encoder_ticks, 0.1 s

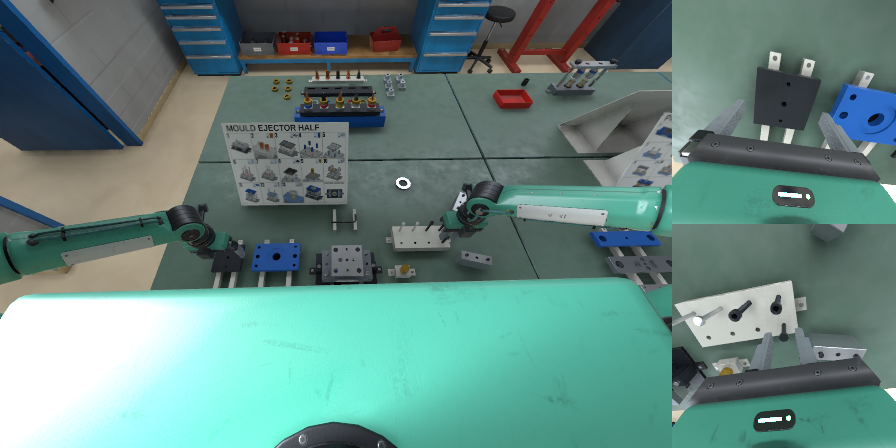R joints 82 68 -122 113 -110 56 -127, 433 -385 81, -1 0 -100, -1 -100 0, 32. L joints 58 70 -99 118 60 -62 56, 396 358 61, 0 -1 -100, 0 -100 1, 110. Torso joints 827. Base. Head -2 61. Camera 120 -2 750, 48 -1 -88, -3 -100 0
2982,2820,660,3334,791,2684,600,32,2713,2843,918,3386,2730,1347,2689,110,827,0,0,2048,2030,2741

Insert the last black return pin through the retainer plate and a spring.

2983,2820,660,3334,792,2684,600,0,2713,2843,918,3386,2730,1347,2689,110,827,0,0,2048,2030,2741
